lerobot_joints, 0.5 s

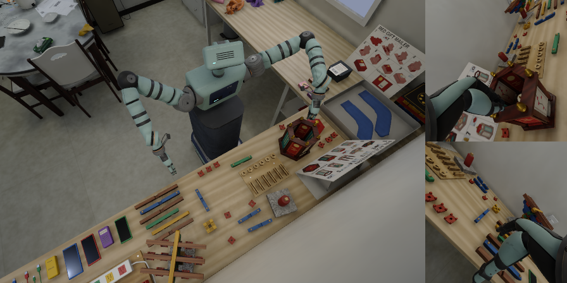R joints 48 147 -74 137 -63 13 172, 315 -459 955, 0 0 -100, 100 0 0, 81, tips 13 -10 103, 18 89 104, 3 90 105. L joints 116 103 -101 114 125 -56 10, 489 328 1028, 0 0 -100, -83 56 0, 0, tips 13 -37 105, 18 -44 106, 4 -41 105. Torso joints 194. Base. Camera 803 -422 2052, -40 19 -90, 50 86 -4
{"right_j1.pos": 48.5, "right_j2.pos": 146.9, "right_j3.pos": -73.9, "right_j4.pos": 136.6, "right_j5.pos": -63.0, "right_j6.pos": 12.7, "right_j7.pos": 171.6, "right_grip.pos": 100, "right_thumb_x.pos": 12.6, "right_thumb_y.pos": -10.3, "right_thumb_z.pos": 103.3, "right_index_x.pos": 17.8, "right_index_y.pos": 89.0, "right_index_z.pos": 104.3, "right_middle_x.pos": 3.4, "right_middle_y.pos": 89.6, "right_middle_z.pos": 105.3, "left_j1.pos": 115.7, "left_j2.pos": 103.4, "left_j3.pos": -100.6, "left_j4.pos": 113.6, "left_j5.pos": 124.8, "left_j6.pos": -56.4, "left_j7.pos": 10.4, "left_grip.pos": 0, "left_thumb_x.pos": 12.7, "left_thumb_y.pos": -36.6, "left_thumb_z.pos": 104.6, "left_index_x.pos": 18.1, "left_index_y.pos": -44.0, "left_index_z.pos": 106.1, "left_middle_x.pos": 3.7, "left_middle_y.pos": -41.3, "left_middle_z.pos": 104.8, "t1.pos": 194.1, "forward.pos": 0.0, "left.pos": 0.0, "turn_left.pos": 0.0}

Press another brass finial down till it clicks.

{"right_j1.pos": 47.9, "right_j2.pos": 146.6, "right_j3.pos": -73.5, "right_j4.pos": 136.5, "right_j5.pos": -63.1, "right_j6.pos": 12.5, "right_j7.pos": 172.0, "right_grip.pos": 100, "right_thumb_x.pos": 12.6, "right_thumb_y.pos": -10.3, "right_thumb_z.pos": 103.3, "right_index_x.pos": 17.8, "right_index_y.pos": 89.0, "right_index_z.pos": 104.3, "right_middle_x.pos": 3.4, "right_middle_y.pos": 89.6, "right_middle_z.pos": 105.3, "left_j1.pos": 113.7, "left_j2.pos": 106.0, "left_j3.pos": -101.0, "left_j4.pos": 121.1, "left_j5.pos": 118.7, "left_j6.pos": -52.9, "left_j7.pos": 15.0, "left_grip.pos": 0, "left_thumb_x.pos": 12.5, "left_thumb_y.pos": -38.6, "left_thumb_z.pos": 103.6, "left_index_x.pos": 17.7, "left_index_y.pos": -41.5, "left_index_z.pos": 104.9, "left_middle_x.pos": 2.6, "left_middle_y.pos": -41.1, "left_middle_z.pos": 105.0, "t1.pos": 194.2, "forward.pos": -0.2, "left.pos": 0.1, "turn_left.pos": 0.0}
